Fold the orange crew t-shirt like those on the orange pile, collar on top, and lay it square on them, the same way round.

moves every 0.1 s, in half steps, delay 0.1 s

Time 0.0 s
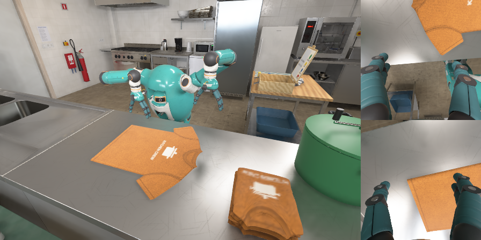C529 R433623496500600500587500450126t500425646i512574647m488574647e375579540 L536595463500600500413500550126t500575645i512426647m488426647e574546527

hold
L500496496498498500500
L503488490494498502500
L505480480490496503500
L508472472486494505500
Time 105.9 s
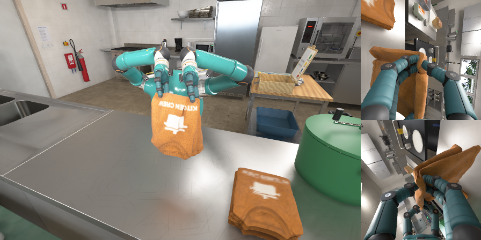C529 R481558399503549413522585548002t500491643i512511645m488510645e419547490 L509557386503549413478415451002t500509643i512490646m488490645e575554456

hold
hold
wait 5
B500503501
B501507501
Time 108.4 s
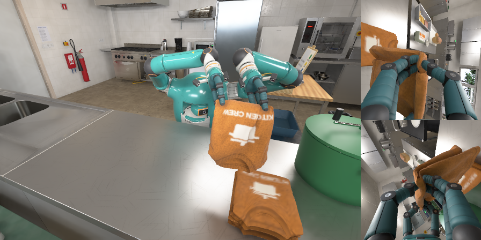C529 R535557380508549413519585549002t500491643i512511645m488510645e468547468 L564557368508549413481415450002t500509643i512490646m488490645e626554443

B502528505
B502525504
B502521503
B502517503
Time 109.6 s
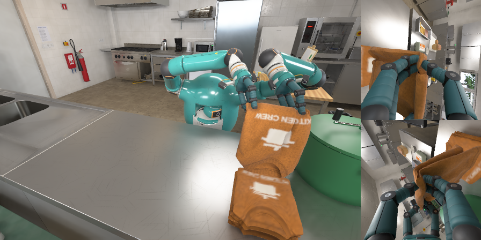C529 R556557373510549413518585550002t500491643i512511645m488510645e487547460 L585557363510549413482415450002t500509643i512490646m488490645e645554438

hold
hold
hold
hold
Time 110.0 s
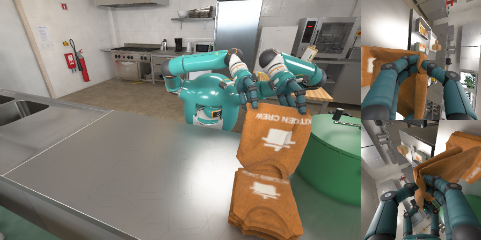C529 R556557373510549413517585550002t500491643i512511645m488510645e487547460 L586557362510549413482415450002t500509643i512490646m488490645e646554438

hold
hold
hold
hold
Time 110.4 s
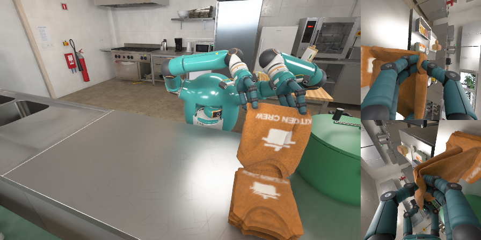C529 R556557373510549413517585550002t500491643i512511645m488510645e487547459 L586557362510549413482415450002t500509643i512490646m488490645e646554438

hold
hold
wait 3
R498500492 L498500492
R496500479 L495500481
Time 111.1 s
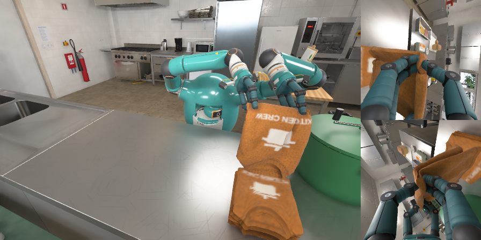C529 R556557373510549413517585550002t500491643i512511645m488510645e487547459 L586557362510549413482415450002t500509643i512490646m488490645e646554438

R493502468 L493502468498500499500
R493500461498500499500 L493502461
R490502453496500500500 L490502453497498501500
R489504447493498500500 L487504446495498501500
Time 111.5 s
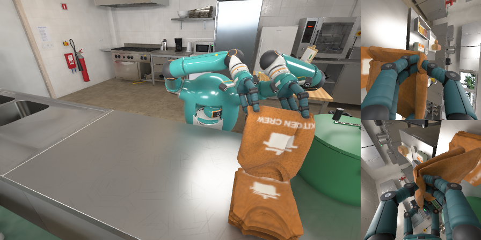C529 R555558367510549413518585550002t500491643i512511645m488510645e490549458 L584558356510549413482415450002t500509643i512490646m488490645e642555436

R485506443493496500500 L488506442493498500500
R485506443490496501500 L488506442493498500500
R487508444488496500500 L487508444492498502500
R487508446487496502500 L486510448490498501500
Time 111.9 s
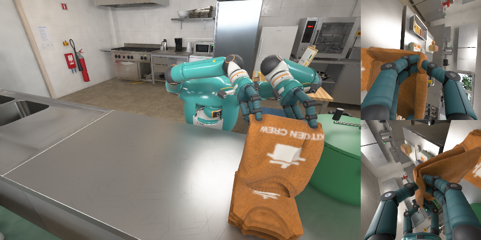C529 R552559354512544411516588545002t500491643i512511645m488510645e493554455 L582559344511545412483413453002t500509643i512490646m488490645e636556431

R487512451487496502500 L489512452489498503500e476506486
R487512455487494502500 L488512454489498503500
R487514458487494502500 L487512458489500503500
R488514461487494502500 L488516461492498502500
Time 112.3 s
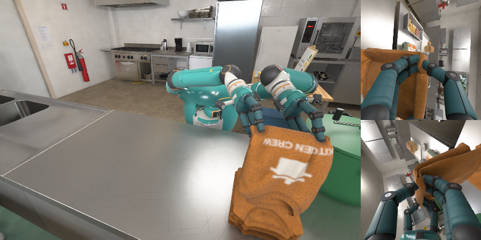C529 R549561343515536408513591538002t500491643i512511645m488510645e495560453 L579561332512539409485410459002t500509643i512490646m488490645e630558428

R491520464487494502500 L491518464492498502500
R491520467487494502500 L491520467490498501500
R492520470490496501500 L494522471492498502500
R492522474490496501500 L495524474492498502500
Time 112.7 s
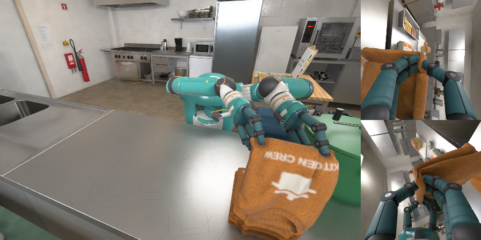C529 R547565335518528406510595530002t500491643i512511645m488510645e496566451 L576565324513533407487407465002t500509643i512490646m488490645e625562425

R494526478492498502500 L494524478
R492526482495498501500 L494526483496498500500
R495526485 L495526485
R497528489 L495530488
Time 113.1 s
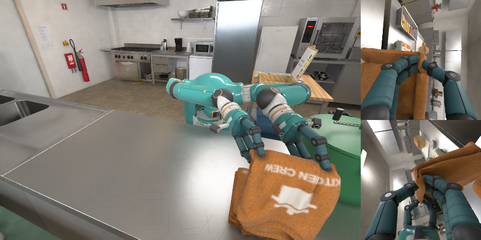C529 R545570330520523405509596525002t500491643i512511645m488510645e498571449 L575570319514529405489406469002t500509643i512490645m488490645e623566423

R500530493 L500530493500498500500
R499530497 L499528497
R500524500 L498526499500498500500
R497520501 L500522500
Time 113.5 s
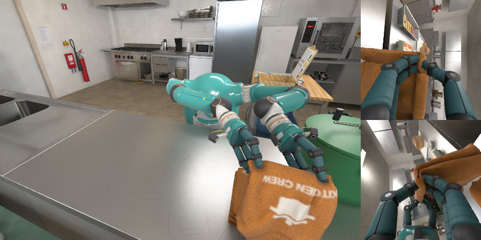C529 R545577328520523405509597525002t500491643i512511645m488510645e498574448 L574576317515529405489406469002t500509643i512490645m488490645e622569421

R499518502e491500499 L501516503
R499512502 L502512501
R502504501 L502506501
L500504500
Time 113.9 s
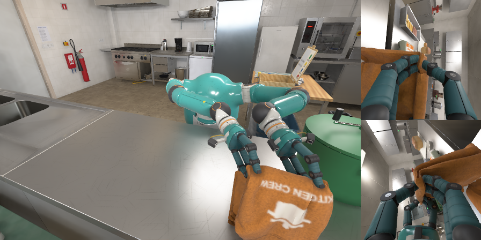C529 R545580328520522405509597525002t500491643i512511645m488510645e496575448 L574580318515529406489406469002t500509643i512490645m488490645e622570421

hold
hold
hold
hold
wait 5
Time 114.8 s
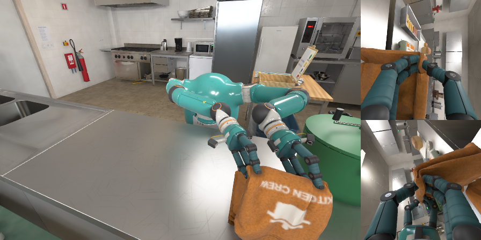C529 R545581328520523405509597525002t500491643i512511645m488510645e496575448 L574581318515529406489406469002t500509643i512490645m488490645e622570421

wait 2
R499502502
R501504503501500498500 L502502501
R500506500503500499500 L502506501503500499500
R500506500503500499500 L502508501
R501506503504502498500 L502506501504500498500
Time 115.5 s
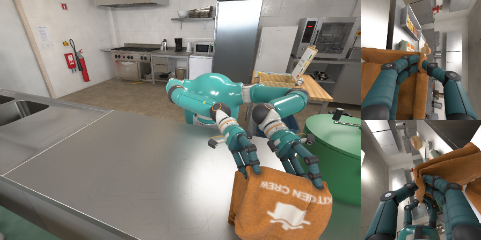C529 R545582328520524405509596526002t500491643i512511645m488510645e496575448 L574581318515530406489406468002t500509643i512490645m488490645e622571421

R501508505505502499500 L502508504505500499500
R503508506507502500500 L501508505505500499500
R505510507507502500500 L503510506505500499500
R504512509508502498500 L506512510506500497500
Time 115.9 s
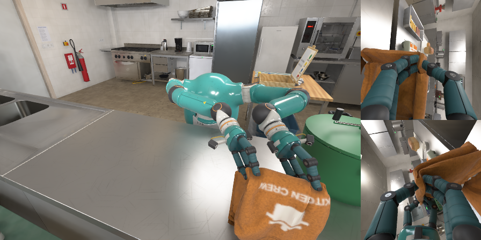C529 R545583329519527406511595530002t500491643i512511645m488510645e496575448 L575583319516533407487407465002t500509643i512490646m488490645e623571421

R505512512508502498500 L506514513508500498500
R504512516508502498500 L505514515508500498500
R506514517508502498500 L507514516508500498500
R505514519508502498500 L508516518508500498500
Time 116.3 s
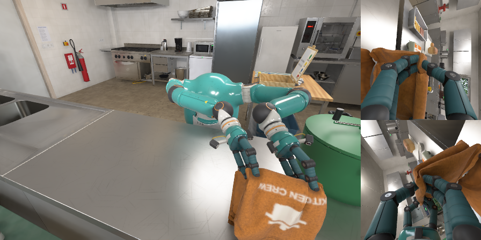C529 R546586332518533407513593535002t500491643i512511645m488510645e495575448 L576586321516538409485410460002t500509643i512490646m488490645e624570422

R509516521510502499500 L509516521508500498500e515490506
R509516524511502497500 L508516523508500498500
R509516524509502496500 L508514523508500498500
R508518526508502498500 L509520524508500498500
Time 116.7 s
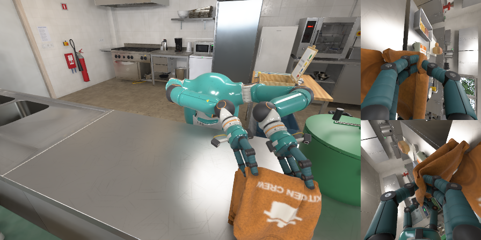C529 R548590337518539409515590541002t500491643i512511645m488510645e493574448 L578589326517543411483412455002t500509643i512490646m488490645e628569423

R510518527510502499500 L510518527508500498500
R512518528510500499500 L512520528508500498500
R511520529510500499500 L512520528508500498500
R510522531510502499500 L509522528508500498500
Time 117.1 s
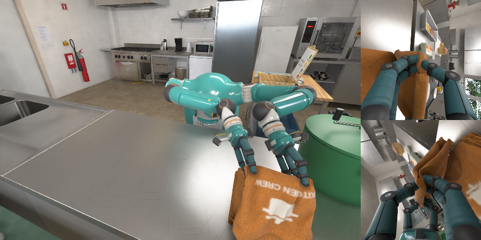C529 R550594342517544412517587547002t500491643i512511645m488510646e490573448 L580594332517548414482416450002t500508643i512490646m488490645e632569424

R511522529508502498500 L511522529508500498500
R511522529508502498500 L512522530508500498500
R511524532511502497500 L511524532508500498500
R511526532511502497500 L511526532508500498500
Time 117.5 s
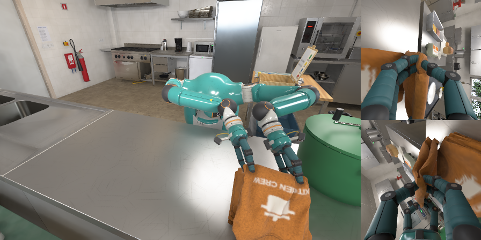C529 R553599349516550415519583552002t500491643i512511645m488510646e488574449 L582599338518552417480419445002t500508643i512489646m488490646e636570426

R511526532510502499500 L511526532508500498500
R510526534510502499500 L511526532508500498500
R510526534510502499500e495494501 L511526532508500498500
R511526532510502499500 L511526532509500496500e516498509
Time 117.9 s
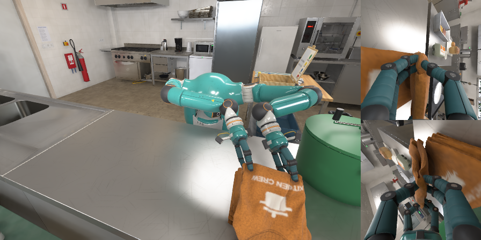C529 R555605356516556419521578558002t500491643i512511645m488510646e486574448 L585605346519557420478423440002t500508643i512489646m488490646e640570428

R513526533510502499500 L511526532509500496500e515492511
R513524533510500499500 L511524532508500498500
R511532532511500497500 L511532532508500498500
R511524532510502499500 L511524529508500498500
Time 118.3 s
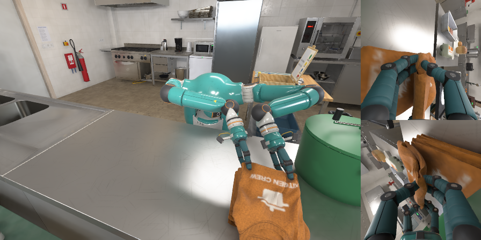C529 R558611364516562423523574564002t500491643i512511645m488511646e486574448 L588611353520561424476427436001t500508643i512489646m488490646e643570430

R511526532510502499500 L512526530508500498500
R511524529510502499500 L510524531508500498500
R509522528508502498500 L509522528508500498500
R510518527508500498500 L509520524508500498500
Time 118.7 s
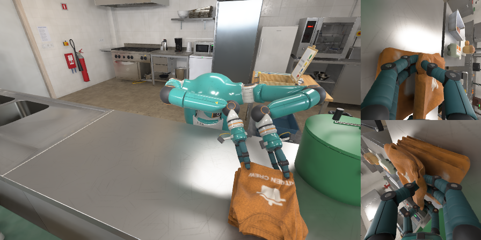C529 R560617371515567427525569568002t500492643i512511645m488511646e486575448 L590617360521565427475431432001t500508643i512489646m488490646e647571431

R508516523508500498500 L509518524508500498500
R509514521507500500500 L507514520508500498500
R506510517507502500500 L506510517
R505508515 L505508515504500498500
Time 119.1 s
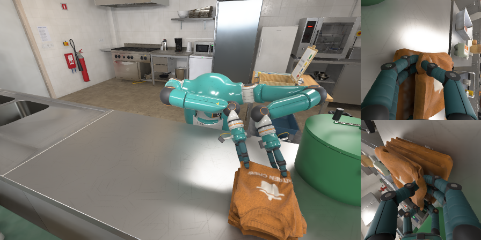C529 R562621376516571431526565572002t500492643i512511645m488511646e486576448 L592621365522569431474436428001t500508643i512489646m488489646e649572432

R505506512504500500500 L505506512504500498500
R502504508504500500500 L503506506
R501502505 L501504505503500499500
hold
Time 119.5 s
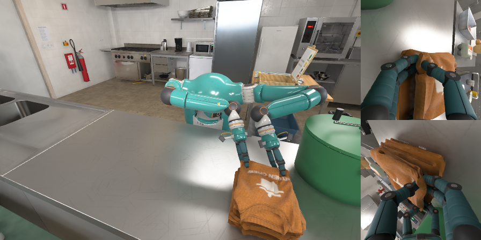C529 R563622379516573433526562574002t500492643i512511645m488511646e487576448 L593622368522570432473438427001t500508643i512489646m488489646e650572433

hold
L500500500
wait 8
Rt500515493i500488495m500486494 L501498498t500484492i500515493m500515493
R498498499t500506497i500495498m500494497 L499498497t500493497i500507497m500507497
R499496497t500494502i500504501m500504500 L499496497t500507501i500496500m500496500
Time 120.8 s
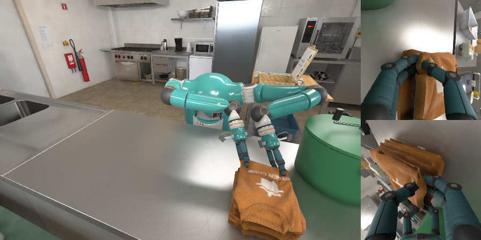C529 R563622379516573434526562574002t500492643i512511645m488511646e487577448 L593622368522571433473439426002t500508643i512489646m488489646e650572433

R499496497t500490503i500506502m500507501 L499496497t500509503i500495501m500494501
R499496497t500485503i500511502m500511501 L499496497t500515502i500489500m500488500
R499496497t500490502i500506501m500507501 L499498497t500510502i500494501m500493501
R499496497t500491500i500508500m500508500 L498496496t500510500i500491500m500492500
